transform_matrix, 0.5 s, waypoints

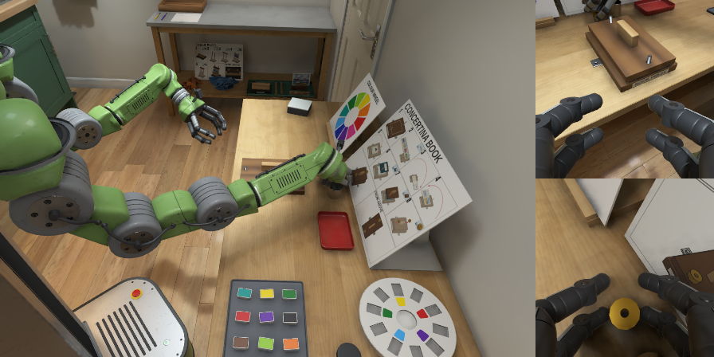R 798 -272 827, 64 23 -73, 35 -94 0, 25, tips 18 -21 146, 18 20 147, -18 22 147, -18 -23 146. L 572 80 897, 26 -77 -58, -95 -32 0, 42, tips 18 29 147, 18 -29 146, -18 -29 146, -18 29 147. Base. Camera 92 -712 1539, 50 54 -68, 75 -66 3
right matrix: 0.683 0.347 0.643 0.798 0.255 -0.938 0.235 -0.272 0.685 0.004 -0.729 0.827; gripper: 0.025; thumb: 0.018 -0.021 0.146; index: 0.018 0.020 0.147; middle: -0.018 0.022 0.147; ring: -0.018 -0.023 0.146
left matrix: 0.183 -0.948 0.259 0.572 -0.548 -0.317 -0.774 0.080 0.817 0.000 -0.577 0.897; gripper: 0.042; thumb: 0.018 0.029 0.147; index: 0.018 -0.029 0.146; middle: -0.018 -0.029 0.146; ring: -0.018 0.029 0.147
base: 0.000 0.000 0.000

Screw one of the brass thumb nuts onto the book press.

right matrix: 0.683 0.346 0.643 0.798 0.255 -0.938 0.234 -0.273 0.685 0.005 -0.729 0.825; gripper: 0.000; thumb: 0.018 -0.009 0.142; index: 0.018 0.002 0.140; middle: -0.018 0.004 0.140; ring: -0.018 -0.006 0.140
left matrix: 0.183 -0.948 0.259 0.572 -0.547 -0.317 -0.775 0.080 0.817 0.000 -0.577 0.897; thumb: 0.018 0.029 0.146; index: 0.018 -0.029 0.147
